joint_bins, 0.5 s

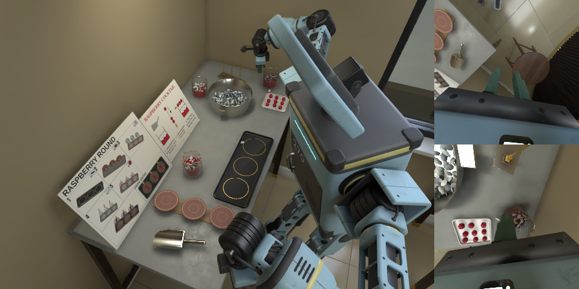R joints 72 130 -98 94 -85 59 -21, 0 -760 978, -14 -16 -98, -23 -95 19, 0. L joints 123 62 -89 107 105 -104 48, 415 332 1183, 0 -1 -100, -1 100 -1, 27. Torso joints 498. Base. Camera 529 609 1970, -15 -66 -74, -98 20 1

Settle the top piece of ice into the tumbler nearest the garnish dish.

148 139 116 107 145 136 13 0 128 128 128 128 128 128 128 63 128 128 128 128
